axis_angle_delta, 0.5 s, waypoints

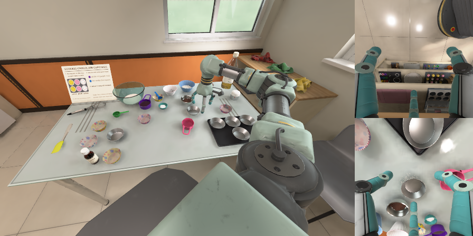R 425 -535 90, 0 0 -100, 28 96 0, 98, tips 0 -58 146, 49 28 146, -49 28 147. L 68 622 140, 0 0 -100, -1 -100 0, 142, tips 0 82 147, 71 -41 147, -71 -41 147. Base. Head -40 45. Camera 84 -53 547, 54 -46 -70, -64 -77 0

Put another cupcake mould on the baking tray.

right position: 5.4 1.0 0.2; rotation: -0.63 -0.78 -0.04 0.5; gripper: 9.8; thumb: 0.0 -0.1 0.0; index: 0.0 0.0 0.0; middle: 0.0 0.0 0.0
left position: 0.0 0.0 0.0; rotation: 0.22 -0.97 -0.05 0.1
base: 0.0 0.0 0.0
head: 0.1 0.0
